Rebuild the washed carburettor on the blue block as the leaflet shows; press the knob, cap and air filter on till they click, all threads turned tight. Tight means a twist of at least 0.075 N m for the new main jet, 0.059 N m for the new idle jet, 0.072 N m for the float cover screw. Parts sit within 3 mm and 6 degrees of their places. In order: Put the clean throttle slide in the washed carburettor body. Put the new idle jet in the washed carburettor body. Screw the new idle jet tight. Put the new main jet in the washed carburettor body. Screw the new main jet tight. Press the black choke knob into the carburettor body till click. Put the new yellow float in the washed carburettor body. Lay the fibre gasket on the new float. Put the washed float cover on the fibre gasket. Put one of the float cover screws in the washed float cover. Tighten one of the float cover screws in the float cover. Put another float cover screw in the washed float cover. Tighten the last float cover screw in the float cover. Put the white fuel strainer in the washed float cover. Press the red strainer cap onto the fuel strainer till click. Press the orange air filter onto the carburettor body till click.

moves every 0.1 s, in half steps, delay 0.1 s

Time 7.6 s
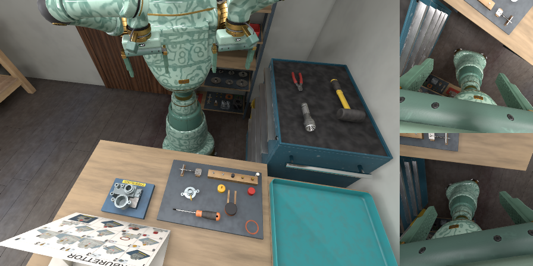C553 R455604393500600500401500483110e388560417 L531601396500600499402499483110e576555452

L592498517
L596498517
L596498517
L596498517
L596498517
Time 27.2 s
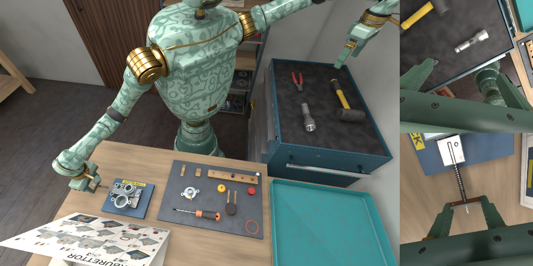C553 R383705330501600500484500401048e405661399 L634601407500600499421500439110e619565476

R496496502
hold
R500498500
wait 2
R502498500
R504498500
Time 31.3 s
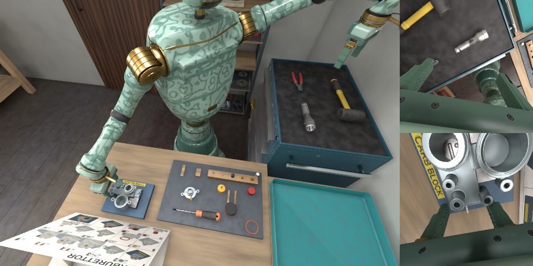C553 R405704327500600500484500401062e409664398 L634601408500600499421500439110e619565476

hold
hold
R500494500
R500472500500498498500
R498444500
R496418500500498498500e421434493
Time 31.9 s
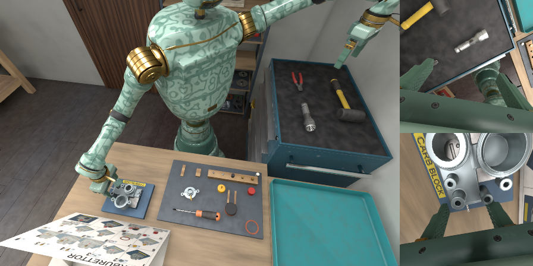C553 R405700327500600500485500401062e404661398 L634601407500600499421500439110e619565476

R506408501500494498462e411416490
R545430506500490498500e440436484
R583462508502486500500e470464477
R601488510502484500500e489484469
R606502512500484498500e499494464
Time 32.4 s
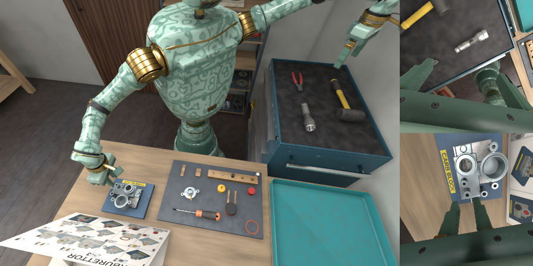C553 R417683328500600500493500400024e390647392 L634601408500600499421500439110e619565476

R608506512500484498500e506500453
R608506512500484498500e511500443
R609506510500484498500e516500434
R611506509502484498500e525500423
R610506512500482498500e535504422
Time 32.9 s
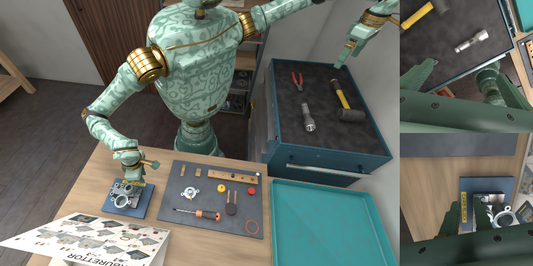C553 R447685331500600500508500400024e394646375 L634601407500600499421500439110e619565476

R608506512500482496500e547510425
R610506512500484496500e561518428
R610504512500484498500e576526432
R610504512500484498500e589532443
R610506512500484498500e596532455
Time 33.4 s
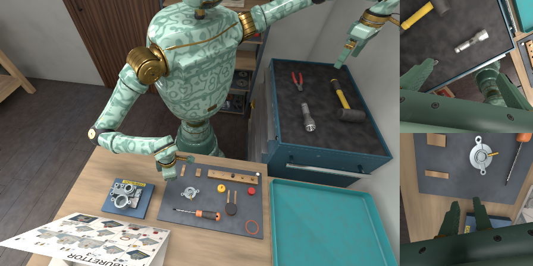C553 R476687334500600500524500403024e412651355 L634601407500600499421500439110e619565476

R610506512500484498500e596522457
R610504512500482496500e597514459
R610504512500482496500e597508465
R610504514500484498500e600504472
R610504514500484498500e605508488
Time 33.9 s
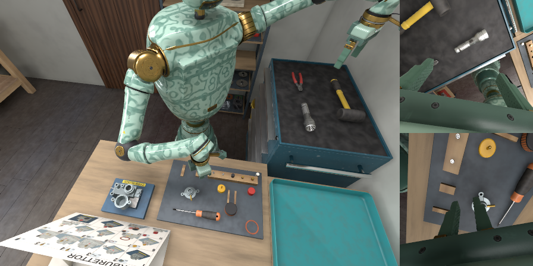C553 R505690337500600500539500408024e439655345 L634601407500600499421500439110e619565476

R608504512500484498500
R608504512498484498500e602498496
R608506514498484498500
R608508512500484498500
R602512512500484498500
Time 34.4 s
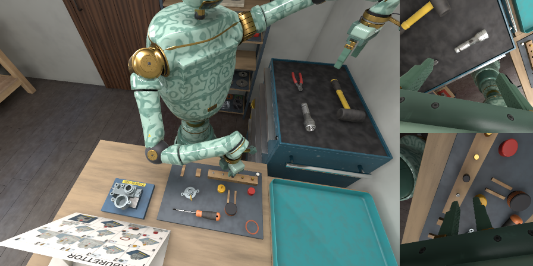C553 R535692340500600501552501414024e468654346 L634601407500600499421500439110e619565476

R573524509498486496500
R539534504498490496500
R516524502
hold
hold
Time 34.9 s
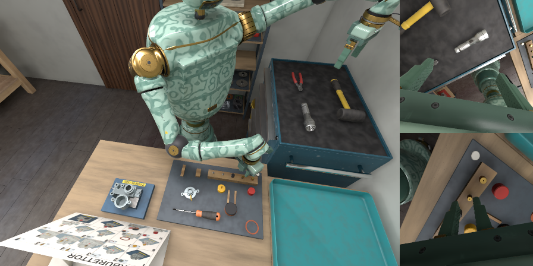C553 R548698342501600501559500419024e478655351 L634601407500600499421500439110e619565476

hold
R498502496
R495506492
R495510490498500502500
R497512492
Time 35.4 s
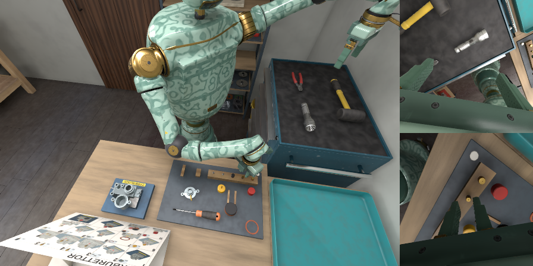C553 R548699341501600500559500419024e477656351 L634601407500600499421500439110e619565476

R500522496
R500530498
R500526500
R498516502
R498508502
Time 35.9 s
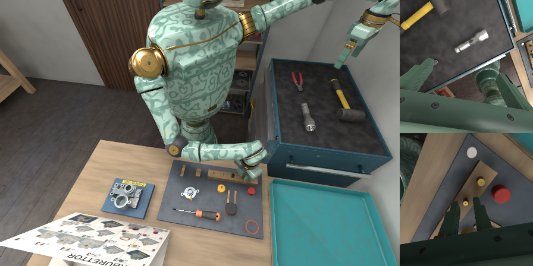C553 R548705340500600500559500419024e477657352 L634601407500600499421500439110e619565476

R500504500
hold
hold
R498498500500500500476
hold
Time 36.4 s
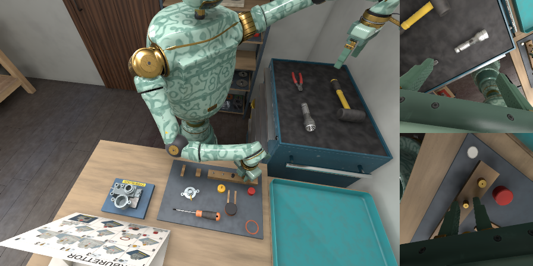C553 R548706340500600500559500419024e477657352 L634601407500600499421500439110e619565476

hold
R500500500
hold
hold
R500476500
R498452500
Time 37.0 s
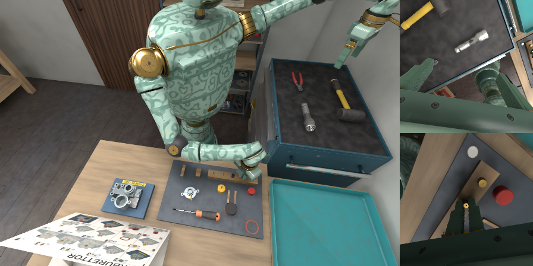C553 R548704340500600500559500419009e477657352 L634601407500600499421500439110e619565476

R488430499500492500500
R474418498500484500500e485480471
R445434495502478500500e456482462
R415460490502474502500e421476447
R399476490500472502500
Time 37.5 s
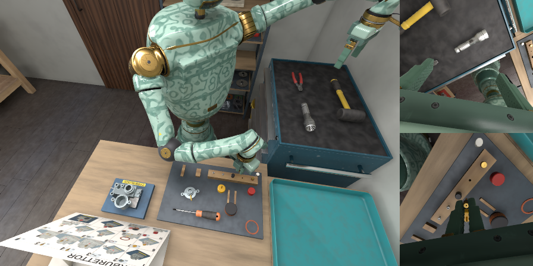C553 R536687339501600499571499430009e466652342 L634601407500600499421499439110e619565476

R395484490500470502500
R395490490502470502500
R395490490502472502500
R395490490500472502500e400488505
R395492490500470502500e401486513
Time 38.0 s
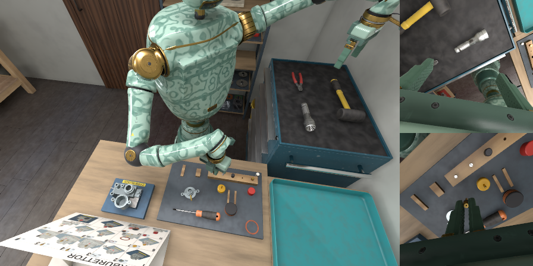C553 R508684336501600500588499452009e438648339 L634601407500600499421499439110e619565476

R395492490500470502500e399480520
R394492488500470502500e398474526
R394494488500470502500e397466532
R393494490500472502500e397458538
R393494490500472502500e400452546
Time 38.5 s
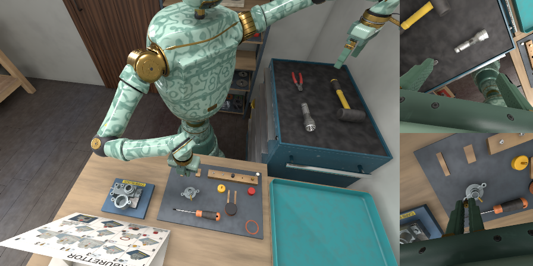C553 R479681333501600500598499478009e409640347 L634601407500600499421499439110e619565476

R392494488498470502500e407448553
R395496490498472502500e418458564
R399496490500472502500e435482575
R397496490500472502500e452508589
R393498490498472502500e467522596
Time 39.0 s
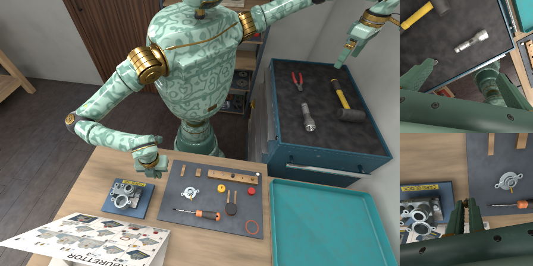C553 R451680330502600500600498506009e389634368 L634601407500600499421499439110e619565476

R391498490498472504500e478524588
R391498490498472504500e489522577
R393502490500470504500e498524568
R399510492500472502500
R429526495500478502500
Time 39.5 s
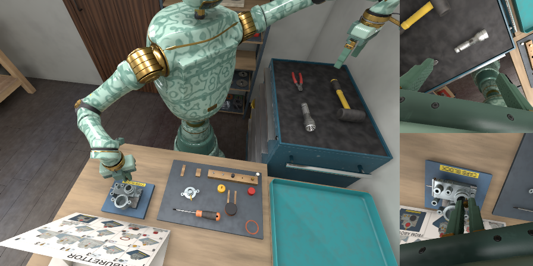C553 R423680327501600500594499533009e387642389 L634601407500600499421500439110e619565476

R464540497500486502500
R486530499500492502500
hold
R500502502
hold
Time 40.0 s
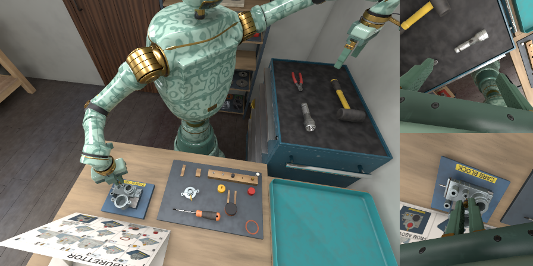C553 R418686327500600500592500539009e390647392 L634601407500600499421500439110e619565476

hold
R498502500
R498504498498500502500
R500506500
R500508500
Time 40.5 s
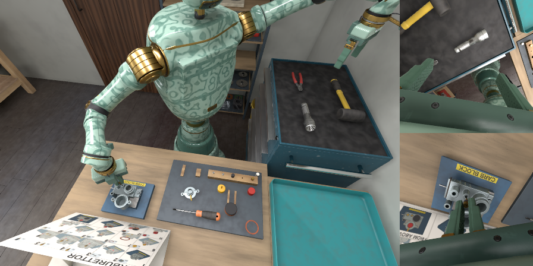C553 R418687327499600499592501539009e391648393 L634601407500600499421500439110e619565476

R500510500
R500510500
R500510500e511514505
R500510502e513514505
R500510500
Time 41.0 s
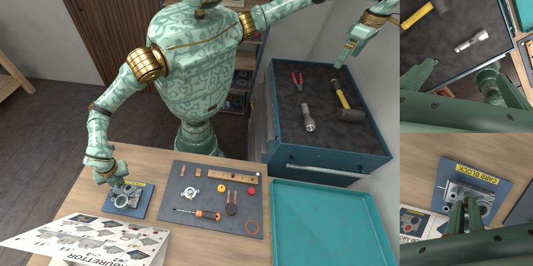C553 R418690327499600499592501539009e393651394 L634601407500600499421500439110e619565476

R500508500
R500510500
R500510500
R500500500
hold
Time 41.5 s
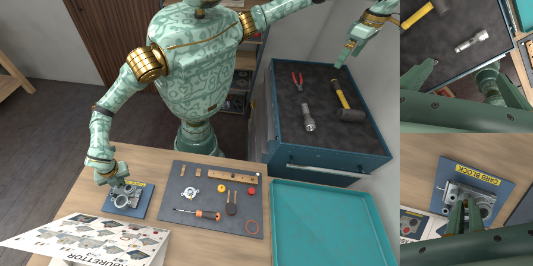C553 R418691327499600499592501539009e394652394 L634601408500600499421500439110e619565476

hold
hold
hold
hold
R500500500500544498504
R500500500500588498500e488488499
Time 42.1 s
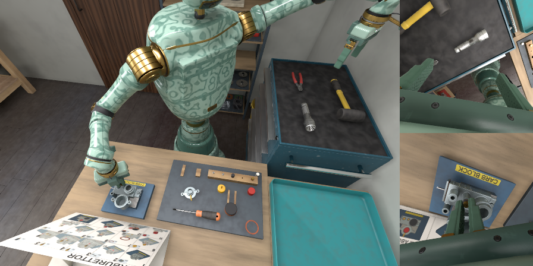C553 R418691327500600499596501526009e394651394 L634601407500600499421500439110e619565476

R500500500500602500500
R500498500500602500500e490486497
R500498500500602498500
R500498500500604498500e492488497
R500498500500602500500
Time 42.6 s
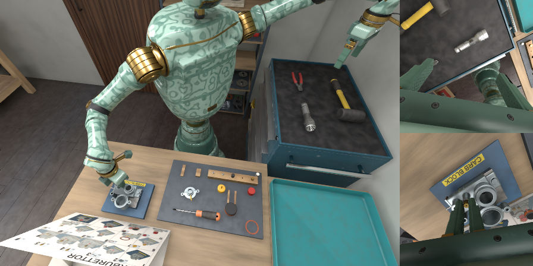C553 R418691327500600499575500434010e391647394 L634601407500600499421500439110e619565476

R500498500500602500500e490486497
R500498500500604498500
R500498500500602498500e490486497
R500498500500602500500
R500498500500604500500e492490497
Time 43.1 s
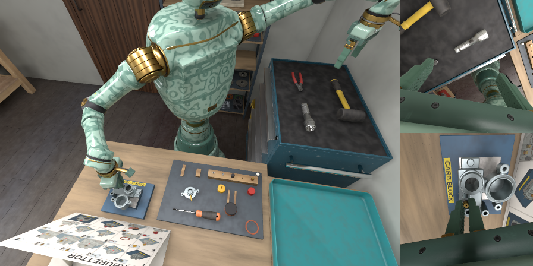C553 R418691327499600499486499401010e388643393 L634601407500600499421500439110e619565476

R500498500500602498500
R500498500500602498500e494490497
R500498500500604498500
R500498500500602498500e494488497
R500498500500602500500
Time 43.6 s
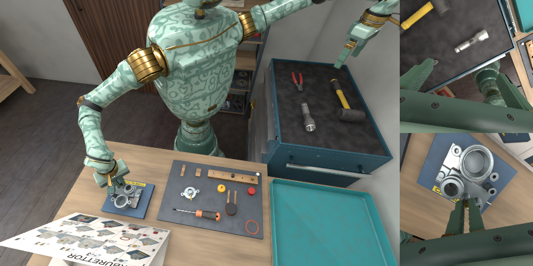C553 R418691327500600499409499458010e386640392 L634601407500600499421500439110e619565476

R500498500500604500500e496490496
R500498500500604498500
R500498500500602498500
R500498500500602498500e494490497
R500498500500602498500
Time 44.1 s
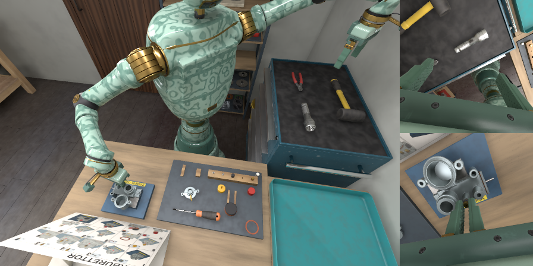C553 R418692327499600500415500553010e384637391 L634601407500600499421500439110e619565476

R500498500500604500500e496494498
R500498500500596500500
R500498498498558500500
R500498500498520500500
hold
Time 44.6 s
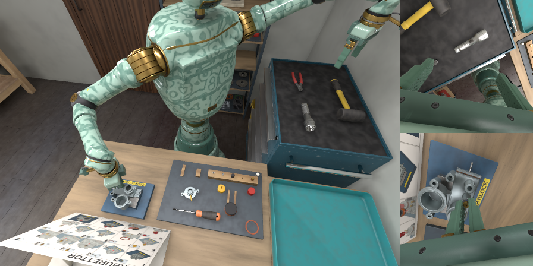C553 R418692327499600499466500594010e383636391 L634601407500600499421500439110e619565476

hold
R500498500500500500510
R500498500500500500506
hold
hold
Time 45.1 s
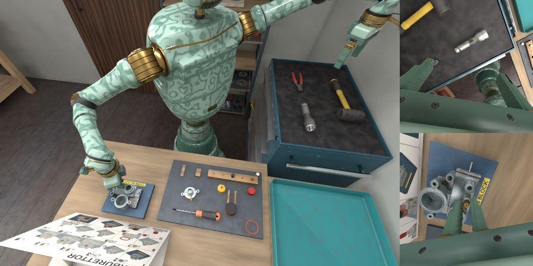C553 R418691327499600499466500594016e383635391 L634601407500600499421500439110e619565476

R500500500500492500500
R500498500500458500500
R500498500500420500500e504510504
R500498502500404500500
R500498502500402500500e507512505
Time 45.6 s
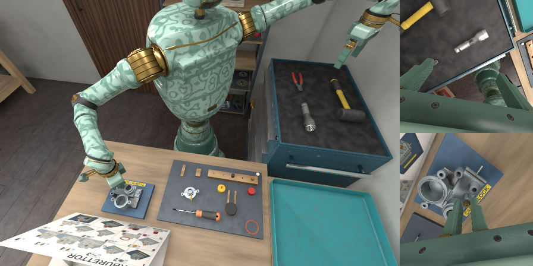C553 R418691327500600499425500566016e384637391 L634601407500600499421500439110e619565476

R500498502500402502500
R498498500500402502500e506510501
R498500500500402502500
R500500502500402500500e507512505
R500500502500402500500
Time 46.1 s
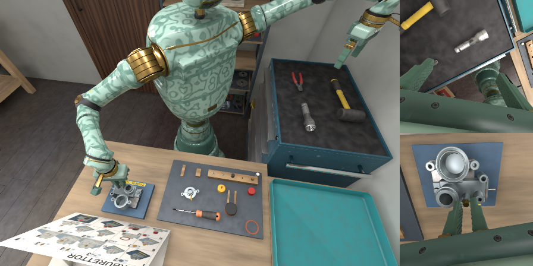C553 R418691327500600499403500477016e385640392 L634601407500600499421500439110e619565476

R500500500500402502500e506510501
R500500500500402502500
R500498500500402500500e508512501
R500498500500402500500
R500500500500402502500e510514501
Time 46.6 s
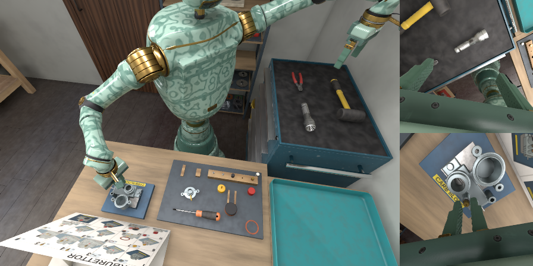C553 R418691327500600499462500407016e387643393 L634601407500600499421500439110e619565476

R500500500500402502500
R500500502500402500500e508512503
R500502502500402500500
R500502500498404502500e512516503
R498502500498402502500
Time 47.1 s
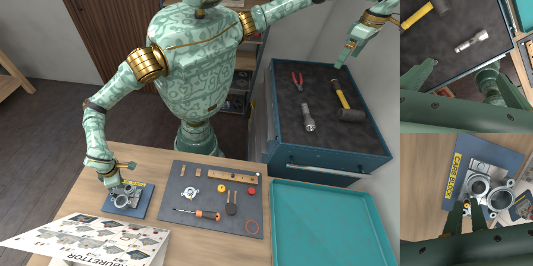C553 R418691327499600499553500415016e390646393 L634601407500600499421500439110e619565476

R500500500500408500500e512516503
R500500500500444500500
hold
hold
R500500502500500500492
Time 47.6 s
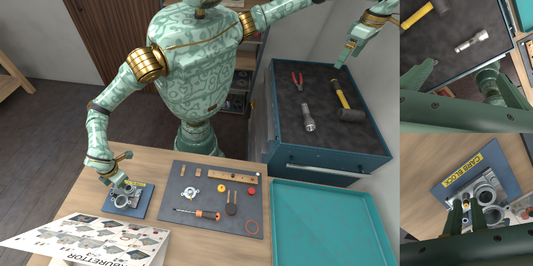C553 R418691327500600499584500446016e392649394 L634601407500600499421500439110e619565476

hold
hold
hold
R500500500500508500497
R500500500500542500500
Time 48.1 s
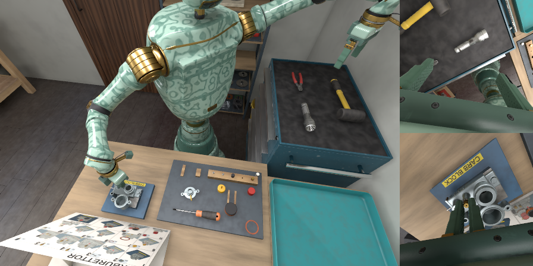C553 R418691327499600499583500444009e391648394 L634601407500600499421500439110e619565476

R500500500500580500500e492490499
R500500500500596498500
R500500500500598498500
R500500502500598498500e492490499
R500500502500598498500
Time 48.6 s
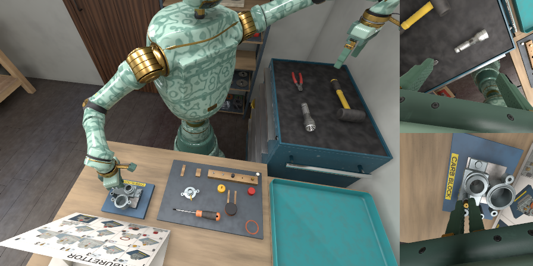C553 R418691327499600499511499401009e389645393 L634601407500600499421500439110e619565476

R500500502500598498500e494490499
R500500502500598500500
R500500502502598500500e494490497
R500500502500598498500
R500500502500598498500
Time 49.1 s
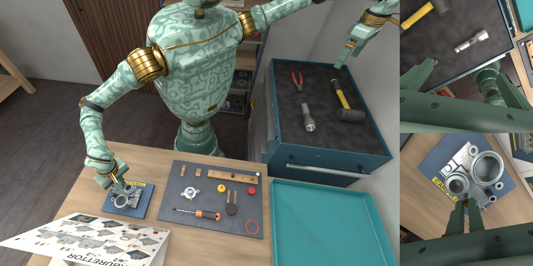C553 R418691327499600499426499433009e387642393 L634601407500600499421500439110e619565476

R500500502500598498500e494490497
R500500502500598498500
R500500502500598498500e494490499
R500500502502598498500
R500500502502598498500e496492496
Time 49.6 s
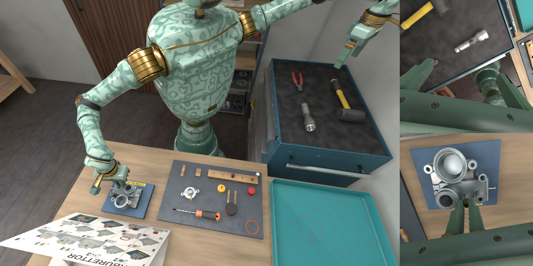C553 R418691327499600499402500521010e385638392 L634601407500600499421500439110e619565476

R500498502500598498500
R500498502500598500500e496492498
R500498500500598500500
R500498500500592498500
R500498500500556498500
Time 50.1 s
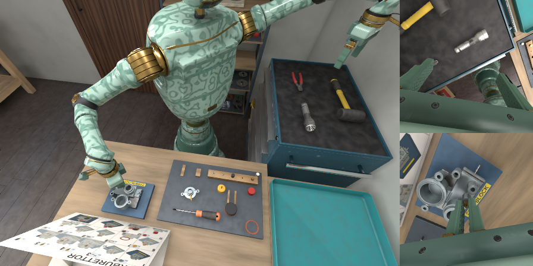C553 R418692327499600499459500591010e383636391 L634601407500600499421500439110e619565476

R500498500500518500500
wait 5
R500496500
hold
hold
R500496500500500500510
R500496500500500500506
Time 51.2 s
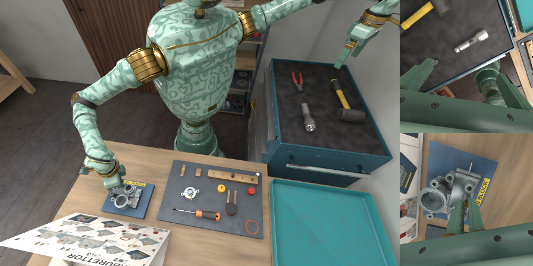C553 R418692327499600500466500594010e383635391 L634601407500600499421500439110e619565476

hold
hold
R500500502500478500500e504510504
R500500502500438500500
R500498500500410500500
